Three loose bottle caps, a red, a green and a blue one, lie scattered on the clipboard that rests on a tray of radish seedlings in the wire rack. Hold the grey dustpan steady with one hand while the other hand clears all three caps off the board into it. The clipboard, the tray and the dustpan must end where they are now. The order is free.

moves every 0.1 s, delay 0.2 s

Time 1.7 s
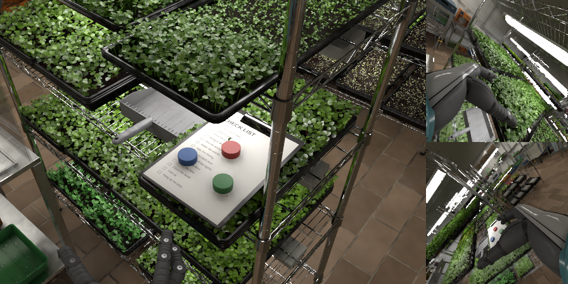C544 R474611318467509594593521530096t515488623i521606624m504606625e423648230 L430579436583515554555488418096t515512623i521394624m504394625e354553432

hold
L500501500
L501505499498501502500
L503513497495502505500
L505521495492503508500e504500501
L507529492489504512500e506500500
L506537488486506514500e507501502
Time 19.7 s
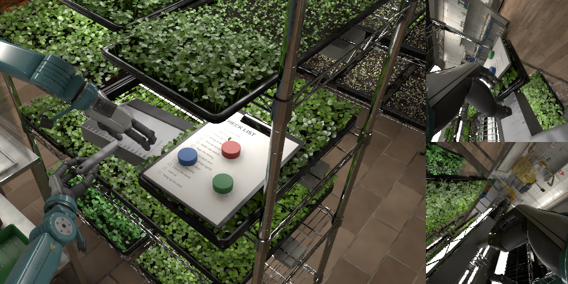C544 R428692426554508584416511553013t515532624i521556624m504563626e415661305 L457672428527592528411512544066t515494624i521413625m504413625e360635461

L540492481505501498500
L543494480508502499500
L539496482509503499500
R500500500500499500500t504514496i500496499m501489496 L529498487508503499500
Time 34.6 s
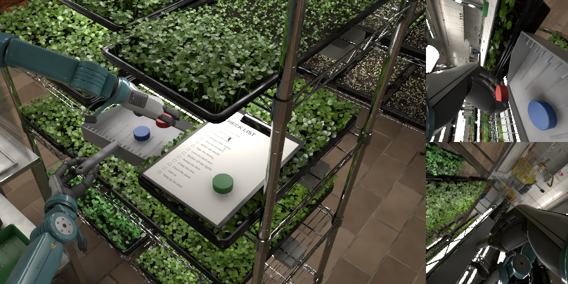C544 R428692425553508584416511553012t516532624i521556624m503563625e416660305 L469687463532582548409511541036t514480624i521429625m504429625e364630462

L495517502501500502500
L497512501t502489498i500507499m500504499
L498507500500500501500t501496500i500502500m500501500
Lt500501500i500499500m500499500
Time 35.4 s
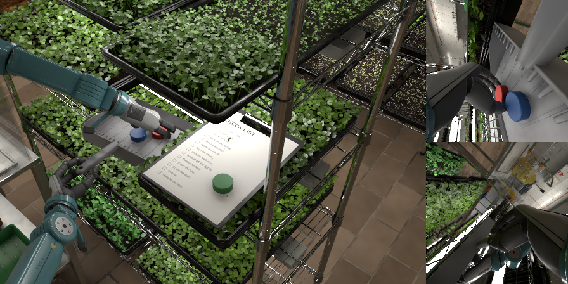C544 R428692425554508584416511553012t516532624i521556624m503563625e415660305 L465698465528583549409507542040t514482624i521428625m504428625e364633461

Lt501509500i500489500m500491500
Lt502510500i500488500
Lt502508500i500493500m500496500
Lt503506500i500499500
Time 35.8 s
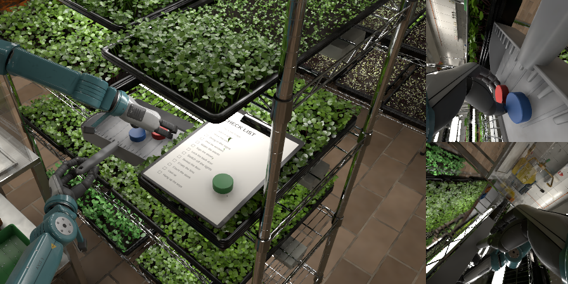C544 R428692425553508584416511553012t516532624i521556624m503563625e415660305 L465698465528583549409507542053t513488624i521419625m504420625e364633461

Rt501513496m501488495 Lt503503500i500502500
hold
Lt503500500
hold
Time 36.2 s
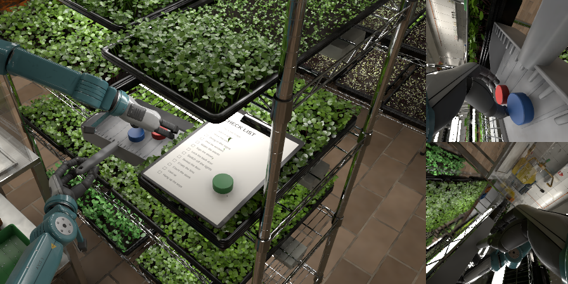C544 R428692425553508584416511553012t516532624i521556624m504563625e415660305 L465698465528583549409506542062t514494624i521416625m504418625e364633461

Lt503499500
Lt504498500
L500499500
L502491498498499499500t504497501
L505481497497498498500
L508470494496497498500t499497500
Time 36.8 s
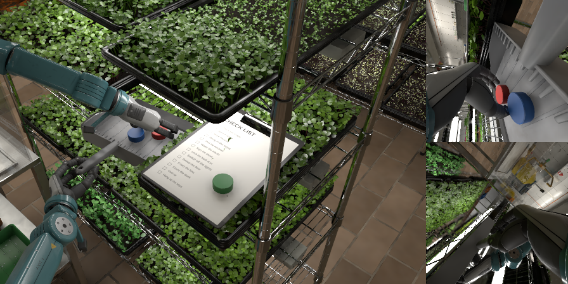C544 R428692425553508584416511553012t515532624i521556625m504563625e415660305 L465697464528583549409506542060t516492624i521417625m504418625e364633461

L510464489496496497500t498502500i500497500m500496500
L514460483495496497500t497504500i500496500m500495500
L518460477495495497500
L521465469495495497500t499502500
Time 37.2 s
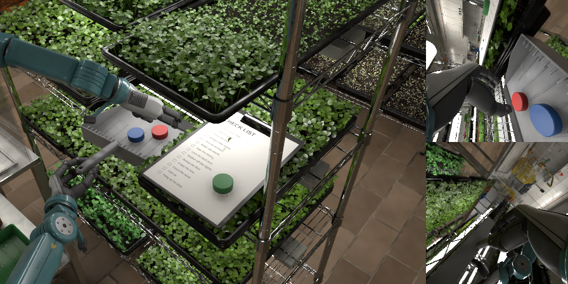C544 R428692425553508584416511553012t515532624i521556625m504563625e415660305 L469684461529584545408512536060t516491625i521415625m504416625e364630462

L523471464495496498500
L524478459496497499500
L525485456497498499500
L525491454e539517480
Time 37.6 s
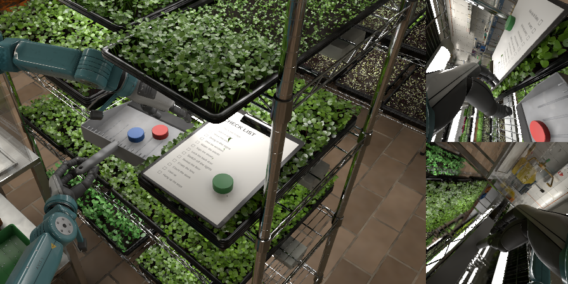C544 R428692425554508584416511553012t515532624i521556625m504563625e415660305 L478670447529587540406518529066t515494625i521413625m504413625e372635460

L525495454500499500500e540514476
L525499453501500501500
L524501453501501502500
L523502453502502503500
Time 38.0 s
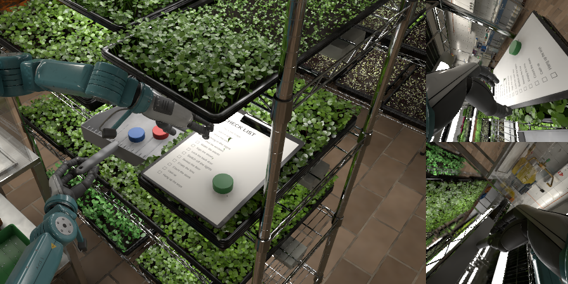C544 R428692426554508584416511553012t515532624i521556625m504563625e415660305 L489666427528587540405518527066t515494625i521413625m504413625e389643451

L523502454503503503500
L521501458504504503500
L517499463504504503500
L512498473504504503500
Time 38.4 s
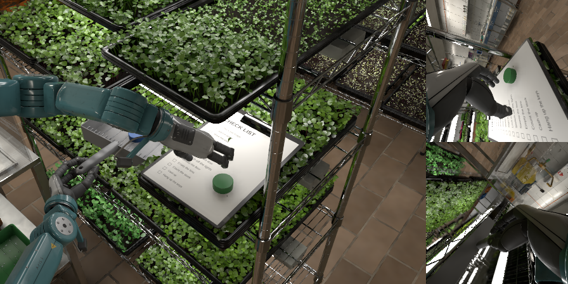C544 R428692425554508584416511553012t515532624i521556625m504563625e415660305 L499667406525587542406513531066t515494625i521413625m504413625e406646436

L508498482503503502500
L505498490
L503499494501501501500
L501500497
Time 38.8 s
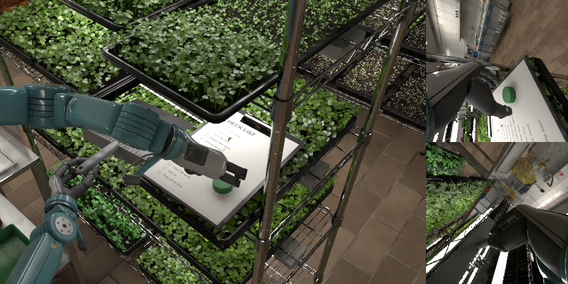C544 R428692425554508584416511553012t515532624i521556625m504563625e415660305 L504666396524586545407507536066t515494625i521413625m504413625e415645426

hold
hold
hold
L501505504i500501500
L503511507t500495500i500504500m500502500
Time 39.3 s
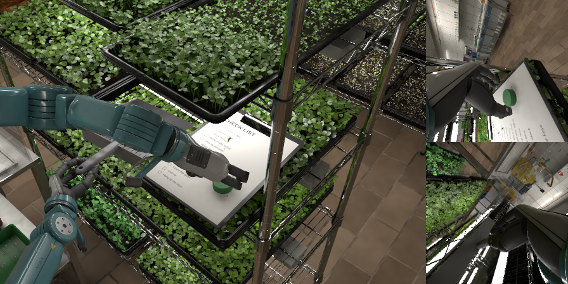C544 R428692425553508584416511553012t515532624i521556625m504563625e415660305 L504666395523586546407506536066t515494625i521413625m504413625e416644425

L504514508t500499500i500502500
L504514507t500497500i500502500
L503511506t500491500i500506500m500504500
L502508504t500499500i500502500m500501500
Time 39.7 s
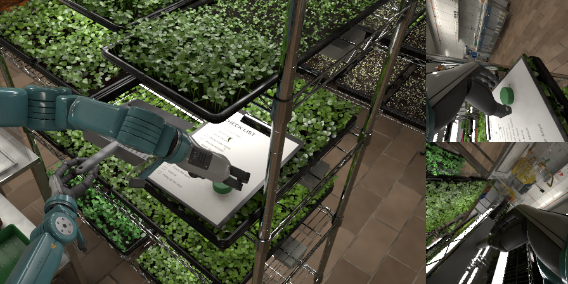C544 R428692425553508584416511553012t515532624i521556625m504563625e415660305 L505670397523586546407506536061t515491625i521415625m504414625e415646425

Lt500502500i500499500
hold
L500500500m500499500
Lt500496500i500505500m500505500
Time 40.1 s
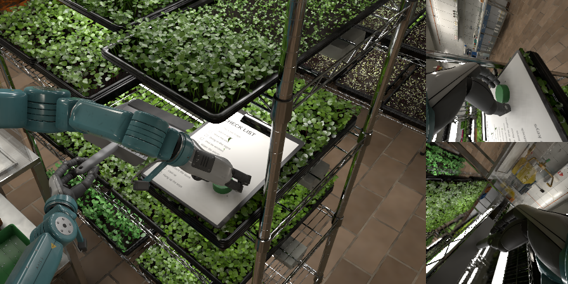C544 R428692425553508584416511553012t515532624i521556625m504563625e415660305 L506673399523586546407506536057t515489625i521418625m504416625e414647425

Lt500496500
Lm500505500
Lt500496500i500505500m500505500
Li500505500m500505500
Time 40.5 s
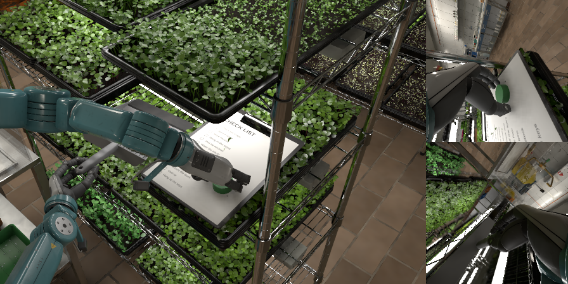C544 R428692425553508584416511553012t515532624i521556625m504563625e415660305 L506673399523586546407506536052t515488625i521420625m504420625e414647425

Lt500496500i500505500m500505500
Lt500496500i500505500m500505500
Lt500496500i500505500m500505500
Lt500500499i500501500m500505500
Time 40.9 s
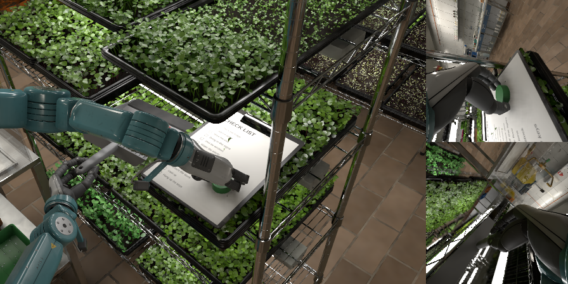C544 R428692425553508584416511553012t515532624i521556625m504563625e415660305 L506673399523586546407506536043t515484625i521426625m504426625e414647425

Lm500505500
Lt500495499i500503499m500501499
Lt501488499i500507499m500501499
hold
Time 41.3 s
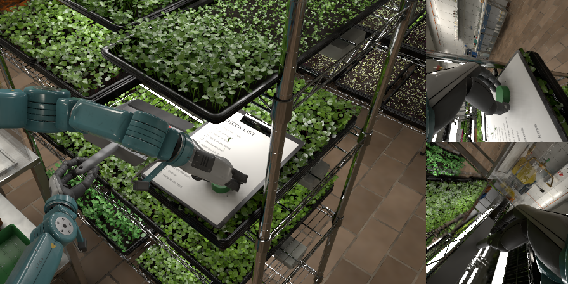C544 R428692425553508584416511553012t515532624i521556625m504563625e415660305 L506673399523586546407506536041t515485624i521427626m504430626e414647425

Lt501488499i500507499m500503499
L499497499i500508498m500504499
L498493498t500489498
L497489497
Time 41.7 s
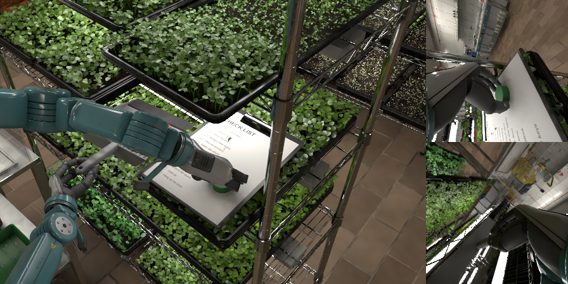C544 R428692425553508584416511553012t515532624i521556625m504563625e415660305 L506673399523586546407506536038t515482624i521428625m504429625e414647425

L496488496m501504499
L497490496
hold
Rt500513497
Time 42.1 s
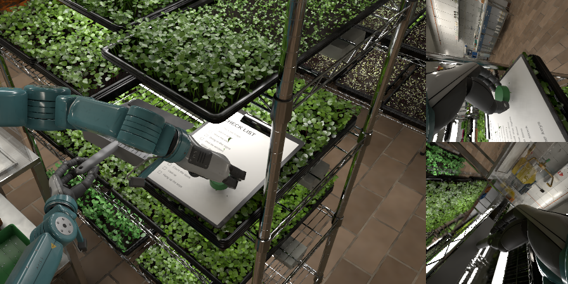C544 R428692425553508584416511553012t515532624i521556625m504563625e415660305 L505669397523586546407506536037t515482624i522429625m504429625e414646426

hold
hold
L495498508499498499500
L489497518499496498500e488499518
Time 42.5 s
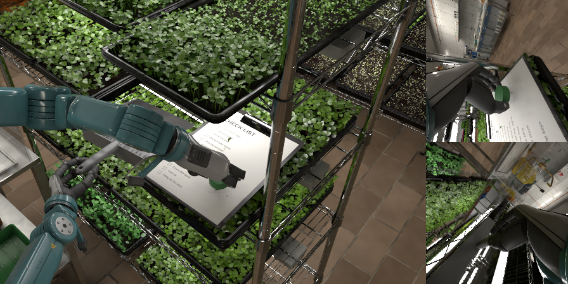C544 R428692425554508584416511553012t515532624i521556625m504563626e415660305 L505668397523586546407506536037t515482624i522429625m504429625e415645426

L483497527499495497500
L480497532498494497500
L477497537498493497500
L474498542498492497500
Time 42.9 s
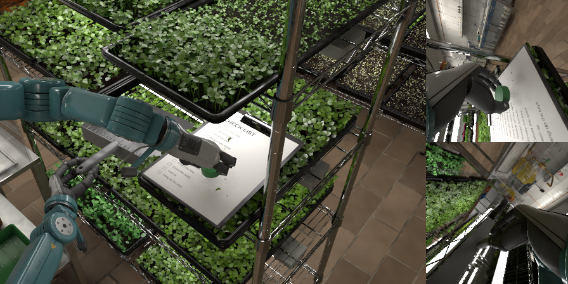C544 R428692425554508584416511553012t515532624i521556625m504563626e415660305 L499667406524586546405510531037t515482624i522429625m504429625e410645432

L473500545498491497500
L474502545498491498500
L474505544499491499500
L474507543499491499500
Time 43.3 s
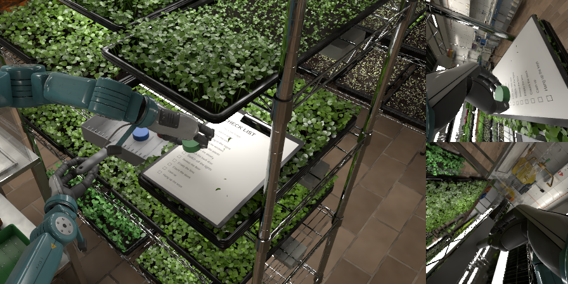C544 R428692425554508584416511553012t515532624i521556625m504563626e415660305 L488667424522586546403515518037t515482624i522429625m504429625e397646444

L473510543499491500500
L473512543499492501500t502489499
L474515541500492501500e468482517
L473518539500492502500
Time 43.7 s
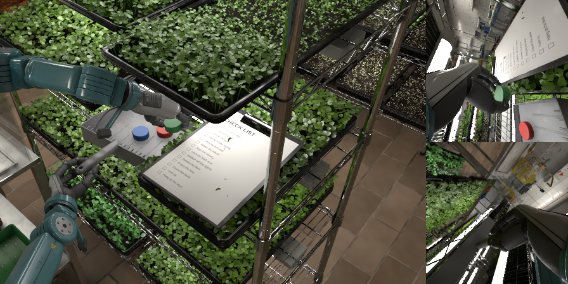C544 R428692425553508584416511553012t515532624i521556625m504563626e415660305 L476670443517587547402516505037t515482624i522429625m504429625e382642454

L473522537500492503500
L473524536500492503500
L472526533501493503500
L473528530501493503500
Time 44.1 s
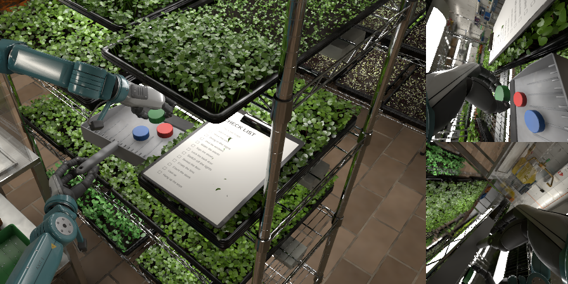C544 R428692425554508584416511553012t515532624i521556625m504563626e415660305 L464679460509587548401514493037t516482625i522429625m504430625e369634460

L476527525501494504500
L479524519501495504500
L483520514502496503500
L487516510501497502500
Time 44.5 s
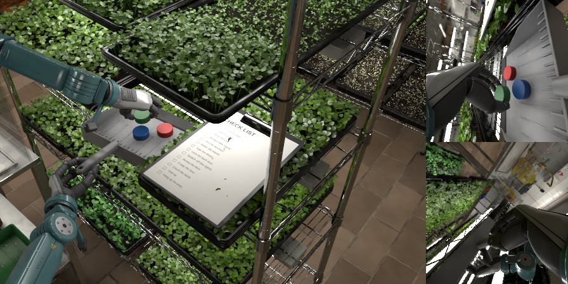C544 R428692425554508584416511553012t515532624i521556625m504563626e415660305 L453690472500587550402509484037t516482625i522429625m504430625e362629462

L490512508501498501500
L493509506501499501500t500491498i499505499m500503499
L496505503t500497500i500502500m500501500
Lt500501500i500499500m500499500
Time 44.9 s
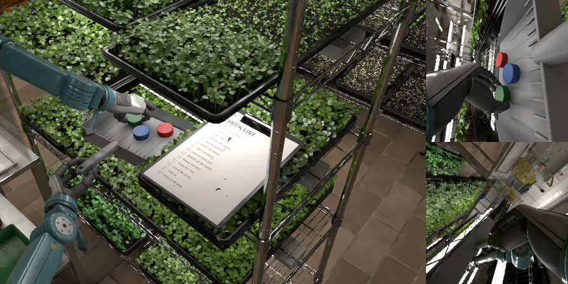C544 R428692425554508584416511553012t515532624i521556625m504563626e415660305 L447697477496586551402507481037t516482625i522429625m504430625e360628463

Lt501501500i500499500m500499500
Lt501502500i500498500m500498500
Lt501502500i500498500m500497500
Lt501505500i500494500m500493500
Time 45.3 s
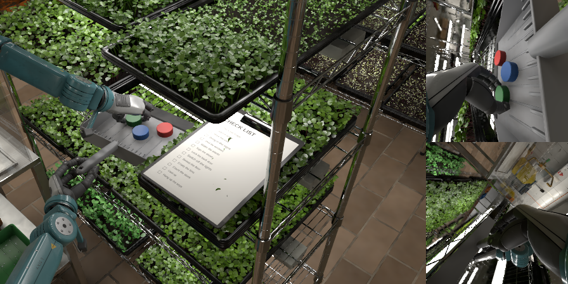C544 R428692425554508584416511553012t515532624i521556625m504563626e415660305 L447697477495586551402506481041t515484625i522427625m504428625e360628463

Lt501509500i500491500m500490500
Lt501509500
hold
Lt501504499
